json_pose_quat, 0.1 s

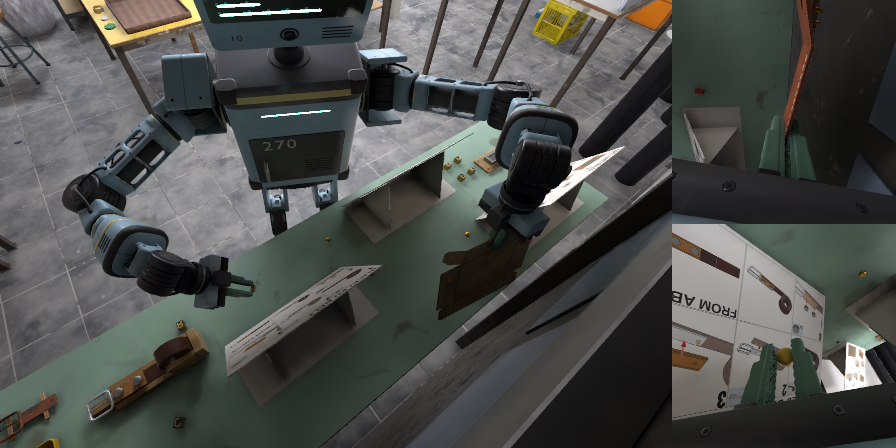R 457 -175 1029, -4 65 -75, -98 12 15, 17. L 522 363 1213, 13 4 -99, 95 27 14, 2. Base. Camera 799 -39 1795, -54 12 -83, 18 98 3
{"right": {"position": [0.457, -0.175, 1.029], "rotation": [0.208, -0.602, 0.718, 0.282], "gripper": 0.017}, "left": {"position": [0.522, 0.363, 1.213], "rotation": [0.042, 0.600, 0.797, 0.056], "gripper": 0.002}, "base": [0.000, 0.000, 0.000]}

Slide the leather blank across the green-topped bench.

{"right": {"position": [0.454, -0.192, 1.020], "rotation": [0.238, -0.672, 0.654, 0.252], "gripper": 0.000}, "left": {"position": [0.522, 0.363, 1.214], "rotation": [0.043, 0.600, 0.797, 0.057], "gripper": 0.000}}
